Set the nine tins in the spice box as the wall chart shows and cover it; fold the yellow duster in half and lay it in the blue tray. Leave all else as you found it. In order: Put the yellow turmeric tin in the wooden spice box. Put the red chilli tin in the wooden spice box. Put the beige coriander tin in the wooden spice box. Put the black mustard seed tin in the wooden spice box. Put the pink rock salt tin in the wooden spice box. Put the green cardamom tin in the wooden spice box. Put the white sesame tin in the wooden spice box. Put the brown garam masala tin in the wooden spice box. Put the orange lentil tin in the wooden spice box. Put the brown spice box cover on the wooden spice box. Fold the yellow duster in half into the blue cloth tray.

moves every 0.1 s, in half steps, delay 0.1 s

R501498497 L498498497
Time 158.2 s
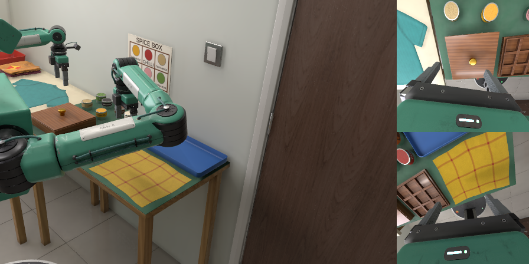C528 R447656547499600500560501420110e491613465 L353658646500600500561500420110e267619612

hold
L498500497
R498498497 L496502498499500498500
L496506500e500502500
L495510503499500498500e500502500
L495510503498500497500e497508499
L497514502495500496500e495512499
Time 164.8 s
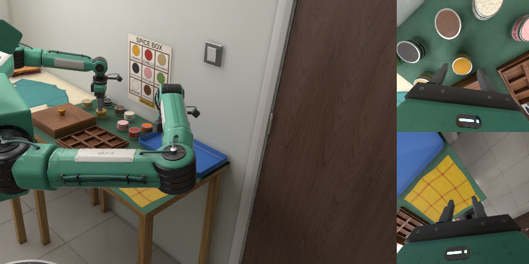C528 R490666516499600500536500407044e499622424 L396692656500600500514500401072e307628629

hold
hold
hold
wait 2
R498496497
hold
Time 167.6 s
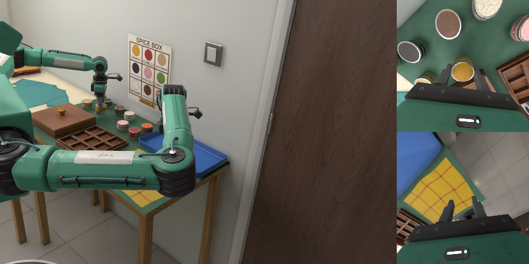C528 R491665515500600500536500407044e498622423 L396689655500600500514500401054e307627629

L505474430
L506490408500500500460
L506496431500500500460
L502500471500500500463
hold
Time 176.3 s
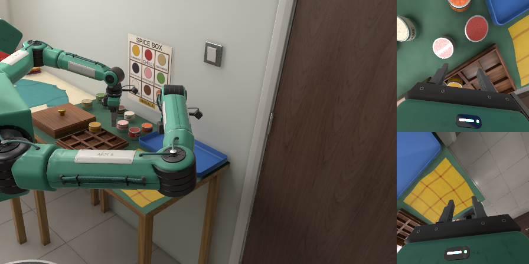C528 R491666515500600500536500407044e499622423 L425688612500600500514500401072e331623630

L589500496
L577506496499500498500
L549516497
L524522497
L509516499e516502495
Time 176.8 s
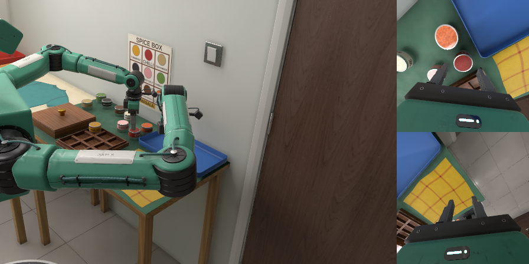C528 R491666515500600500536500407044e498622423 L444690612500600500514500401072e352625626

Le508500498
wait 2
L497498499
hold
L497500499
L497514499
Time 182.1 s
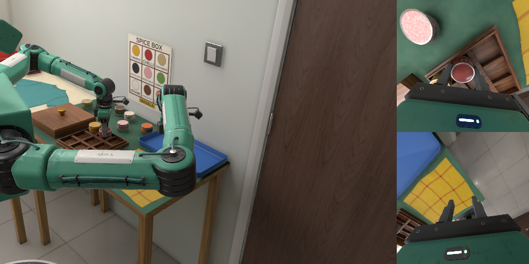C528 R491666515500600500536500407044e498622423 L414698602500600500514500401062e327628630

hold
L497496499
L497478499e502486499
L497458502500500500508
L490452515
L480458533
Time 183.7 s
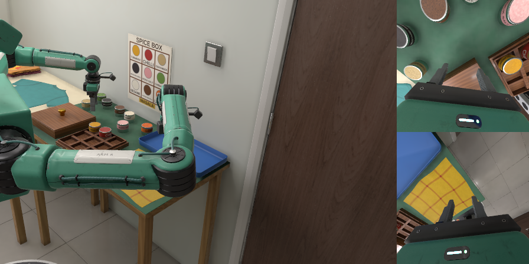C528 R491666515500600500536500407044e498622423 L388688649500600499514499401072e299627627

L447496594e489498497
L448496593e497498499
L451498590
L456502579
L470514551
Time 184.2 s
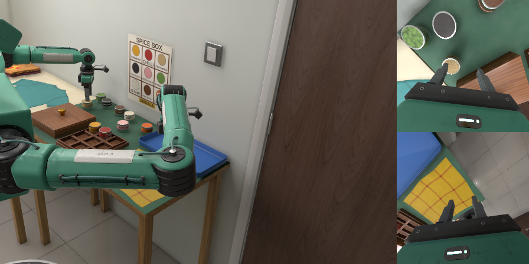C528 R491666515500600500536500407044e499622423 L374688675500600499514499401072e295627626

L485522525
L495516508
hold
hold
hold
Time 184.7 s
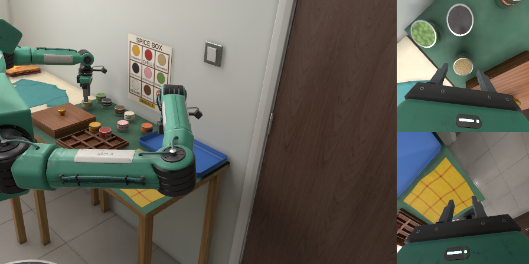C528 R491666515500600500536500407044e498622423 L371692680500600500514500401072e296629626

hold
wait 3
L500512496
L500530496
L500538496
L498534497500500500460
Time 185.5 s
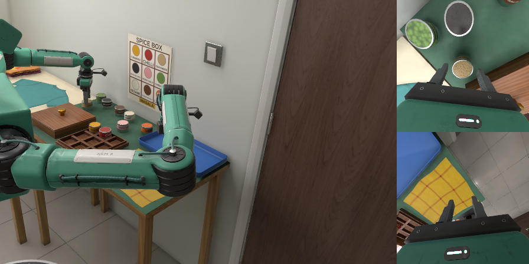C528 R491666515500600500536500407044e498622423 L371696680500600500514500401072e296630626

L498516497500500500460
L501500497502500499460
L501494497502500499490
L499494498500500500490
L499496498500500500490
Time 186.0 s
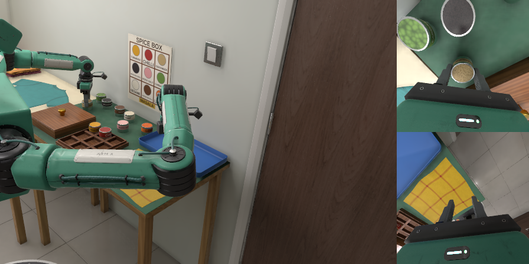C528 R491666515500600500536500407044e498622423 L371700680500600500514500401053e296631626

hold
hold
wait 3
L501476497
L501452497
L501428495e502476499
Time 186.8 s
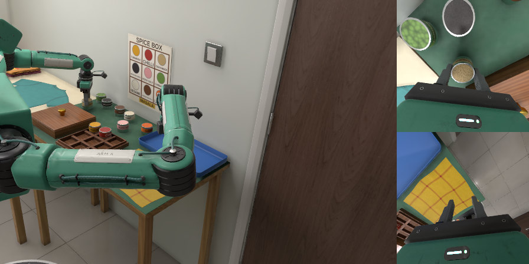C528 R491666515500600500536500407044e498622423 L371697680500600500514500401053e296631626

L503422489e502474499
L514434473e505484501
L528460453
L544482432
L552494416
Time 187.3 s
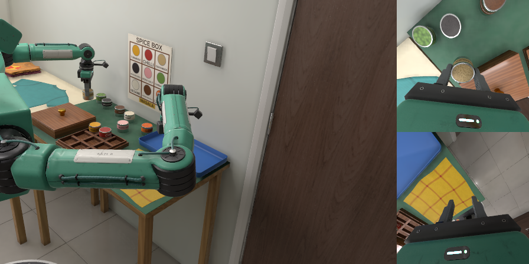C528 R491666515500600500536500407044e498622423 L376682673500600501514501401053e295626626

L556498406
L558498405e527492507
L559498407e533490508
L557496408e540490509
L558498405e547490509
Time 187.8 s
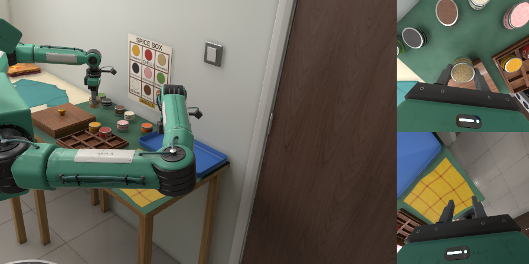C528 R491665515500600500536500407044e499621423 L391682649500600501514501401053e300625627

L557498408
L559498407
L556498406
L556498406e569490506
L557498408e572486504
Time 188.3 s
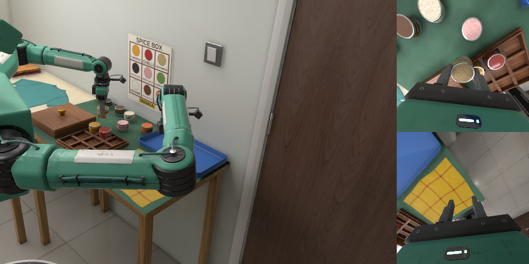C528 R491666515500600500536500407044e498622423 L407682624500600501514501401053e313623629

L557498408e577486501
L557498408497500499500
L555498409
L552500416
L540512434
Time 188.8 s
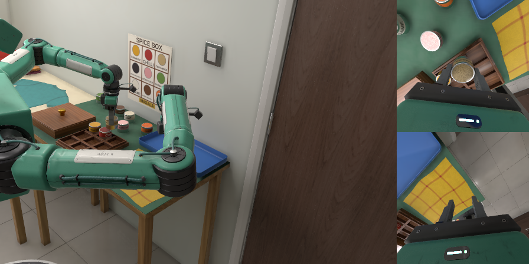C528 R491666515500600500536500407044e498622423 L423683600500600500514500401053e333620629

L526526454e547506493
L512536477e526508496
L502536492
L497524499
hold
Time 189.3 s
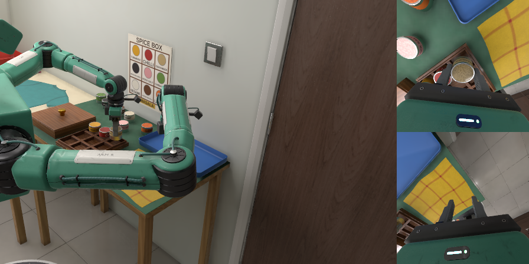C528 R491666515500600500536500407044e498622423 L428691591500600500514500401053e344622628

hold
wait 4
L497498499
L497498502
hold
hold
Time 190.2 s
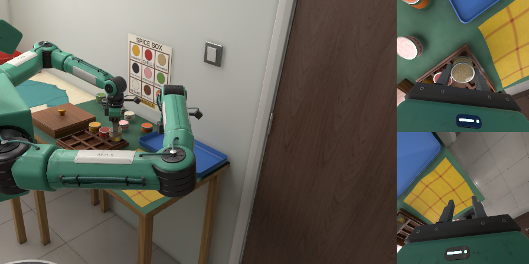C528 R491666515500600500536500407044e498622423 L428691592500600500514500401053e344623628

L499498498
hold
L499500498
L499502498
L499508498
L497514499
L497520499
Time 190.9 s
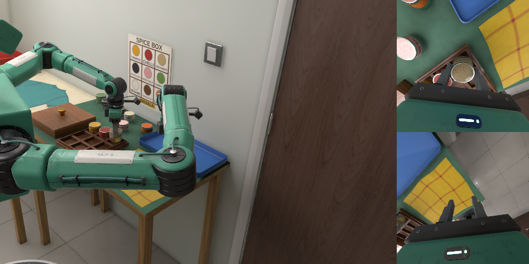C528 R491666515500600500536500407044e498622423 L428693592500600500514500401053e344623628

L497522499
L499520498
L499512498
L499506498
hold
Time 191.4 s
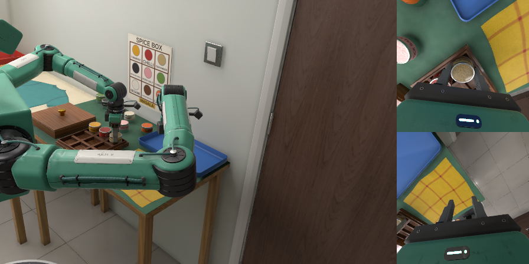C528 R491666515500600500536500407044e498622423 L428698592500600500514500401053e344626628

hold
hold
L499498498500500500511
hold
hold
hold
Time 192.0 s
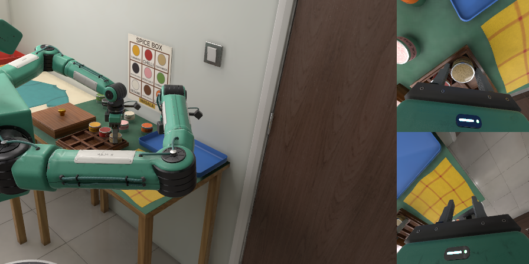C528 R491666515500600500536500407044e498622423 L428698592500600500514500401064e345626628

L497488499
L497466499
L494454510500500500508
L488454530
L481468558501500497500e459486506
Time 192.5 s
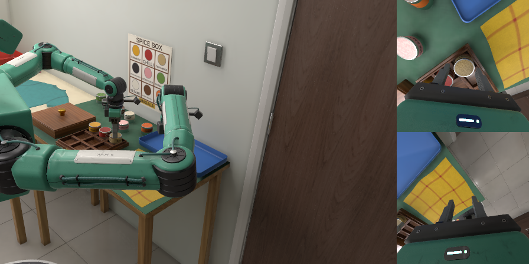C528 R491666515500600500536500407044e498622423 L428691594500600500514500401072e343624628

L470484583e446492507
L464496600501500497500
L464500605
L464498605501500497500
L463496603502500496500
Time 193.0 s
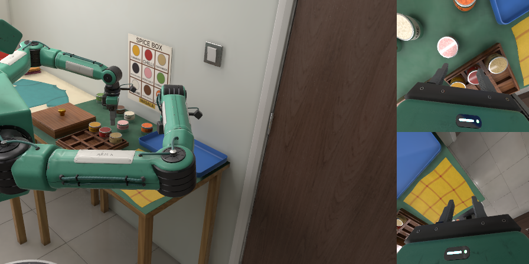C528 R491666515500600500536500407044e498622423 L420688618502600500514499401072e328623630

L462496604e458502499
L464498605e467502499
L464498605501500497500e474506499
L464498605502498496500e476506498
L464496605e487502498
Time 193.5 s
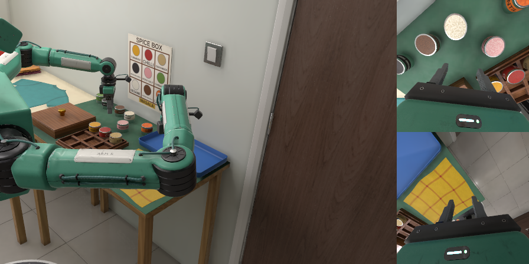C528 R491666515500600500536500407044e498621423 L410688647505600500514499401072e316625630

L464496605502500499500
L465496602501500497500
L463498603502500496500
L464498600
L468500596503500498500e527502503
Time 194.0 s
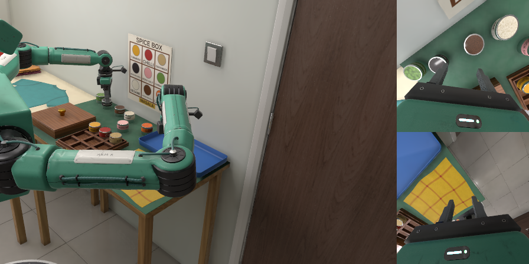C528 R491666515500600500536500407044e498622423 L400688676507600501514499401072e314627630

L476508573
L486518543502500499500
L494520517
L498510504
L499500498
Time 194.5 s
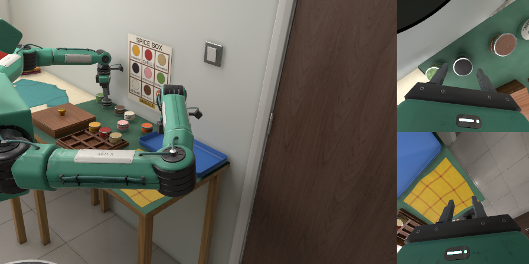C528 R491666515500600500536500407044e498622423 L395692690508600501514500401072e318629630

hold
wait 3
L500496496
L501496495
hold
hold
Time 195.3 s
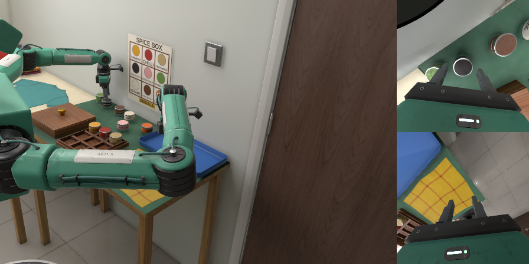C528 R491666515500600500536500407044e498622423 L395692690508600501514500401072e318629630

hold
L501512497
L500528496
L500536496
L499532498500500500460
